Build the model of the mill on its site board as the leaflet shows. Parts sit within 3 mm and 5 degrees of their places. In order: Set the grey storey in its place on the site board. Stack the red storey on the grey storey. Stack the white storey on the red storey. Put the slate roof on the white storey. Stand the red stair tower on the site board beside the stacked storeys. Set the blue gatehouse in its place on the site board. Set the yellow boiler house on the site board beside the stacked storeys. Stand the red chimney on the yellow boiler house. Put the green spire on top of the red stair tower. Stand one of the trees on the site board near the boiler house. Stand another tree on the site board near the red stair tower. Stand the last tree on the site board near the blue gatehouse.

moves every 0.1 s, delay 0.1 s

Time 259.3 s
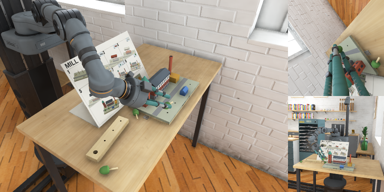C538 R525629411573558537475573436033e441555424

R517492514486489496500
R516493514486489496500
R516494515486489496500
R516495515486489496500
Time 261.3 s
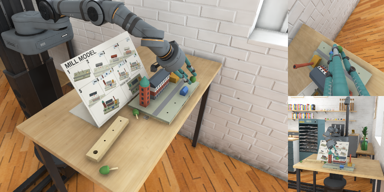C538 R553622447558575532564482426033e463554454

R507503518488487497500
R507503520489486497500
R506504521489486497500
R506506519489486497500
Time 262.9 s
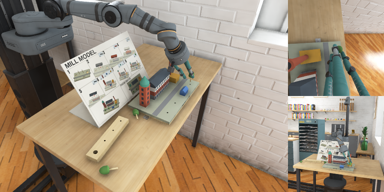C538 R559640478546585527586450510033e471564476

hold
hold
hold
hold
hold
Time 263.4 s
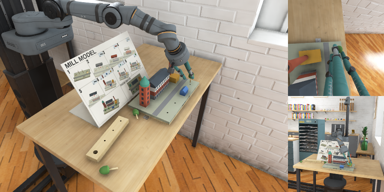C538 R559640478546585527586450510033e471564476

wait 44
R500500499
R500503497
R500505495
hold
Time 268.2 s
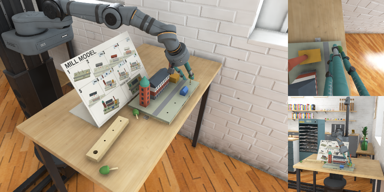C538 R559641476546585527586450510033e471565475

hold
hold
hold
R500501499
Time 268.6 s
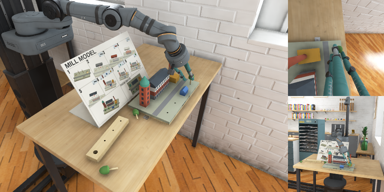C538 R559641477546585527586450510033e471566475

hold
R500500500
hold
hold
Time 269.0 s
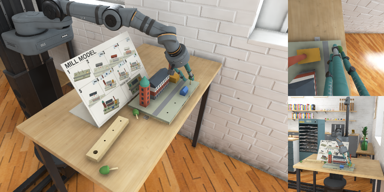C538 R559641476546585527586450510033e471566475

hold
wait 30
R501502500
R501504500
R500504500
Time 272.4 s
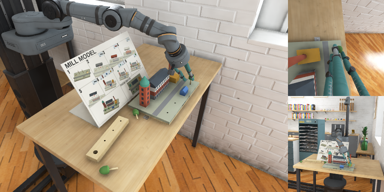C538 R559642476546585527586450510033e471567475

R500503500
hold
hold
hold
hold
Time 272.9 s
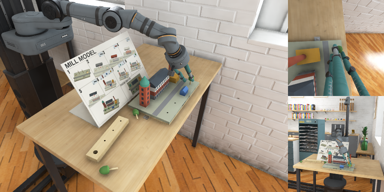C538 R559643476546585527586450510033e471567475

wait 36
R500503500
R500506500
R501506500
R501504501499500499500
R500502501
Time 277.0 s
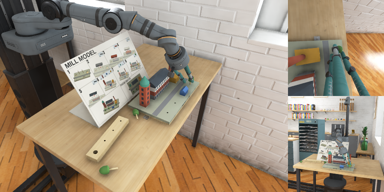C538 R560645476546585527586450510033e471569475

hold
R500501501500500501500
hold
hold
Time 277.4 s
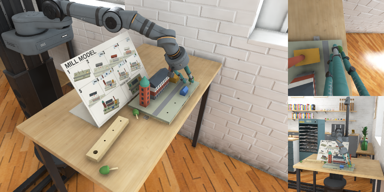C538 R560645476546585526586450510033e471568475

hold
hold
hold
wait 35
R500500500500500500511
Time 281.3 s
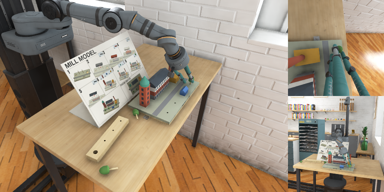C538 R559645476546585526586450510033e471569475

R500498500
hold
hold
hold
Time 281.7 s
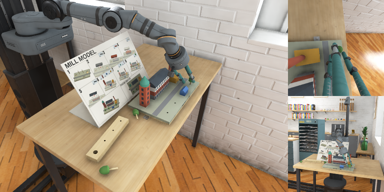C538 R559645476546585526586450510044e471568475

R500500500
hold
hold
R496490497e499493503
R491480494
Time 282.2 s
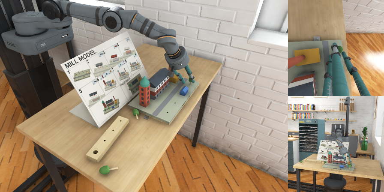C538 R559643476546585526586450510044e471567476

R489472495
R491470496
R495474497
R498483498
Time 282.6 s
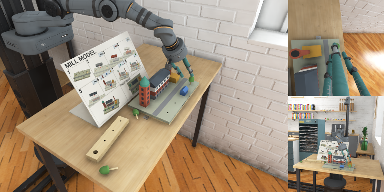C538 R555631474547584526586449510044e468555478

R500492500
hold
hold
R500500500
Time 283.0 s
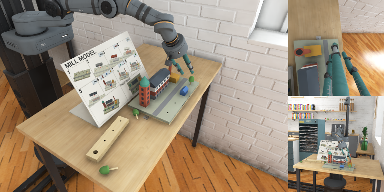C538 R555629474546585526586450510044e468554477

B500499500
B500493500
B500482500
B500469500
B501458500
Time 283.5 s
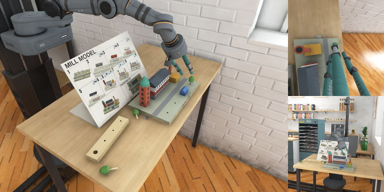C538 R553629471546585526586450510044e464554472

B501448499
B500442499
B500438500
B500437500
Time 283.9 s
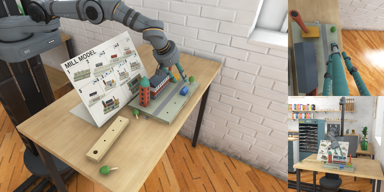C538 R540629450546585526586450510044e451554450

B500438500
B500442499
B500449499
B501459500
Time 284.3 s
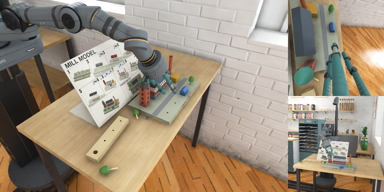C538 R526629427547585526586450509044e437554429

B501470500
B500482500
hold
hold
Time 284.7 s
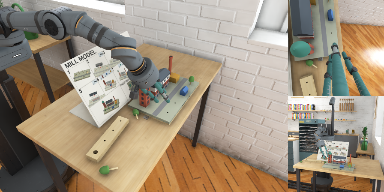C538 R520629417547585526586450509044e433554421

hold
hold
hold
hold
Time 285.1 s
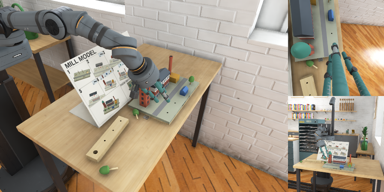C538 R520629418546585526586450510044e433554421

hold
hold
R492501491499498499500
R484502480498495497500
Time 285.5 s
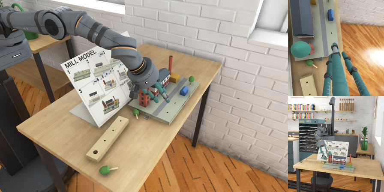C538 R520629417547585526586450510044e432553421

R477503471497492493500
R474503469495489491515e479502488
R472503467494487490500
R472502468493486490500
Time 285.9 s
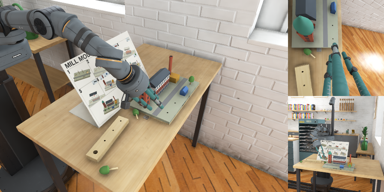C538 R510630405552581527578442524048e424553415

R472501466493487490500
R472501467493487490500
R472501467493487489500
R472501467492488489500
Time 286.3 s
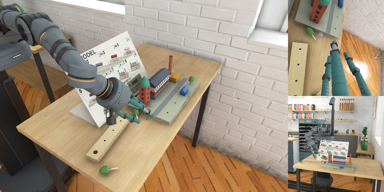C538 R497631390559575530561434545059e414556407

R471501466491489489500
R471500466491489489500
R471500466491489489500
R471501465491489489500
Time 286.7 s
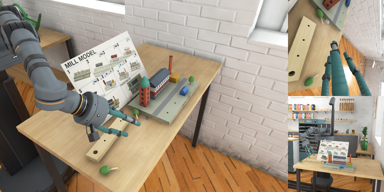C538 R485631376566568531540433562059e404560397

R471501466491489489500
R471501466491490489500
R472502467490490489500
R472503467490491489500
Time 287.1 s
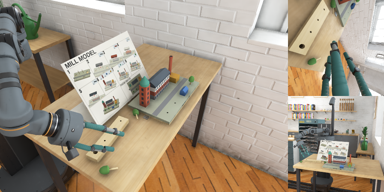C538 R472631361572561533518438576059e395566385

R474504468490491488500
R476506469490491488500
R481511473490493490500
R487516479491494491500e487534484
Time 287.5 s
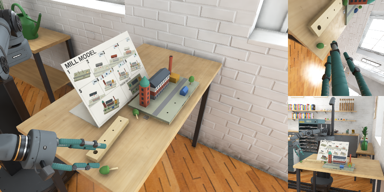C538 R461633347577554534497450586059e388574374

R496517489494496494500e493533492
R502515497e499518497
R504509500499500499500
R501503500
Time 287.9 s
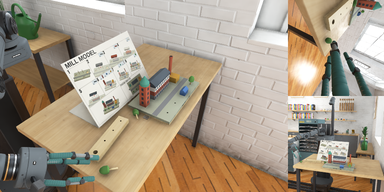C538 R460640343579550534489457589059e386583371

hold
hold
hold
hold
hold
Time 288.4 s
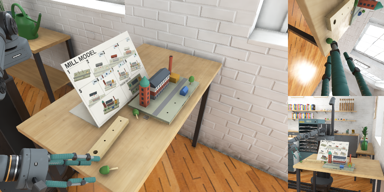C538 R460640343580550534489457590059e386583371

R505506508
R511512515500500500489
R515518516
R514521511500501500487
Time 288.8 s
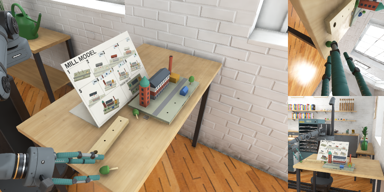C538 R464645348579550534489457590054e388586375

R511519507
R507513503500500500490
R503507501
R500504499
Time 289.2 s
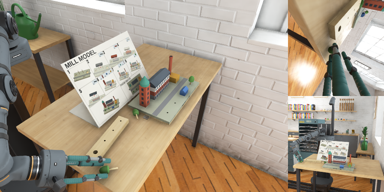C538 R467651349580550534489457589036e390590375

hold
hold
R500500501500500500488
hold
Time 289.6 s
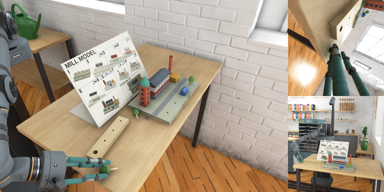C538 R467651349580550534489457590036e390590375

R500500500
hold
hold
hold
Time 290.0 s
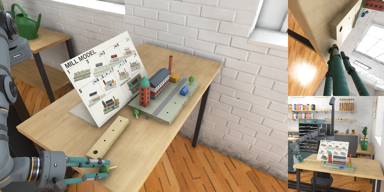C538 R467651349580550534489457589033e390591375

R500499500
R500492500
R500485500
R500483500
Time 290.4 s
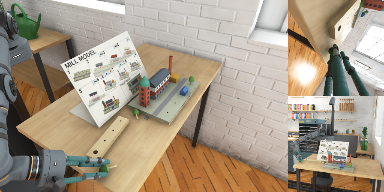C538 R467648349580550534489457590033e390588376

R500486501
R500493501
hold
hold
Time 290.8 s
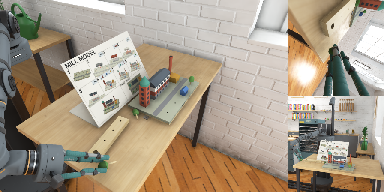C538 R467644349580550534489457590033e390586376

R502491502503502502500
R504482505505504504500
R507481509508506506500e506485510
R510486512511508507500e507485513
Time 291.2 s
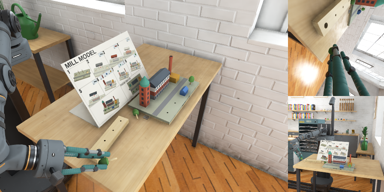C538 R468639352579552533497450586033e391581379

R511491513513509508500e508484512
R511494513513509508500e508485511
R511495514512509508500
R511497514512510509500
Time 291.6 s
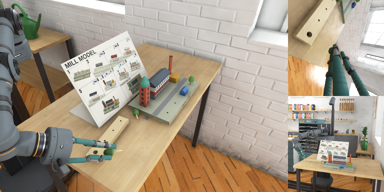C538 R473636357577555532515435575033e395574384

R512498514513510509500
R512498514512510508500
R512498514512510508500
R511498515512511508500
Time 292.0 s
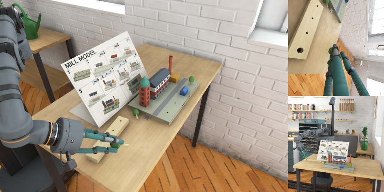C538 R478635364575559531534426557033e399568389

R511498514512511508500
R512498514511511508500e509491512
R512499515511510508500
R512499515512511508500
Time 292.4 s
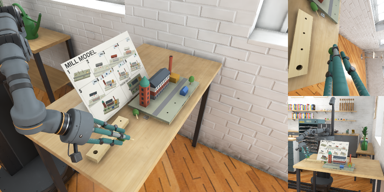C538 R483634370572562530552422536033e403564394

R512499515512511508500
R512499515511511508500
R512499515511511507500
R512499515511512507500
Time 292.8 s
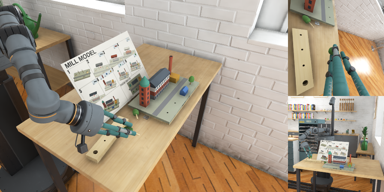C538 R489634376570565529565425512033e407559398

R512499515511512508500
R512499515511511508500
R510500512510510507500
R509499510508509505500
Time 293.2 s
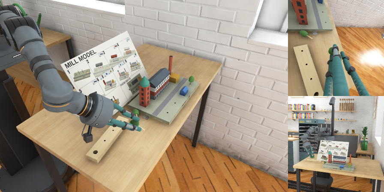C538 R494633383567568528573433489033e411554402

R506499508506507504500
R505499507504505503500
R503500503502503502500
hold
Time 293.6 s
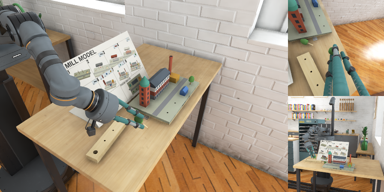C538 R496633385566570527575437478033e413552404

hold
hold
R503500504503503501500e500502505
R506499508506507503500
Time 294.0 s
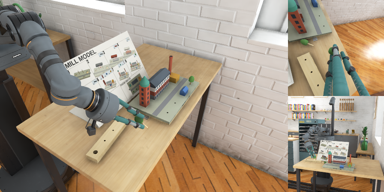C538 R496633386566570527575438475033e413553404

R509499512508510506500
R511499514510512507500
R513499515510513507500
R513499515510513507500
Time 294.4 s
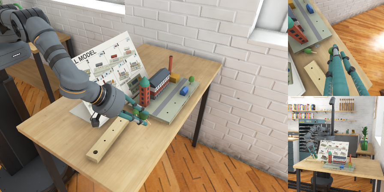C538 R501633391564572525574450455033e417549408

R512499515511513508500
R512499515511513507500
R512499515510514507500
R512500516510514507500
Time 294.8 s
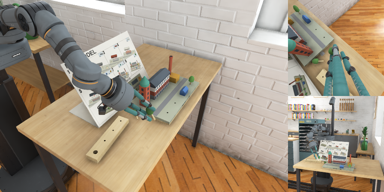C538 R506633398561575525567467433033e422546411

R512500515510514507500
R512499515510514507500e509499509
R512499514510514507500
R512500516509514507500
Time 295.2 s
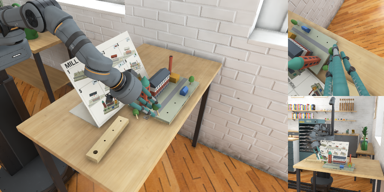C538 R512633405558578524554485417033e426545415

R512500514509515506500
R511501514510515506500
R511501514510515507500
R512502515509515507500
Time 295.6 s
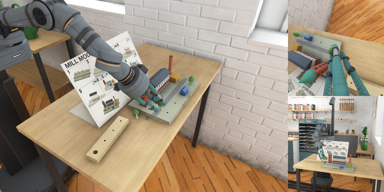C538 R517633411555581522534503406033e430544417

R512503514509515506500
R511505514509515506500
R509509513508514506500
R509512511507513505500
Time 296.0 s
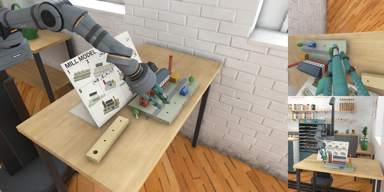C538 R521635417551583521512517402033e434548420

R507514507505509503500
R504514504503505501500
R501509501
R500503500500501500500
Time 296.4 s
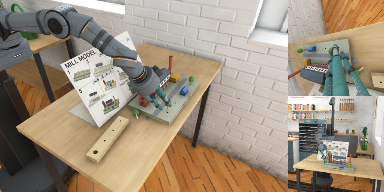C538 R523641419551584520502523403033e435553421

hold
hold
hold
hold
R501503500500500501500
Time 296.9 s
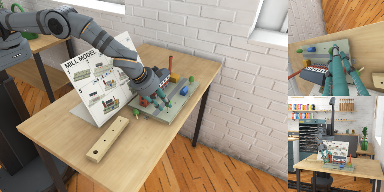C538 R523641419551584520502522403033e435553421

R501506499
R501505499
hold
hold
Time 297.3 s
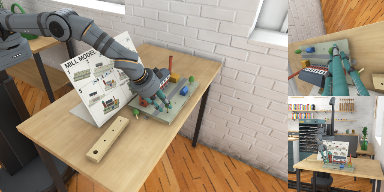C538 R524642419550584520502522403033e436555421

R500500500
hold
hold
hold
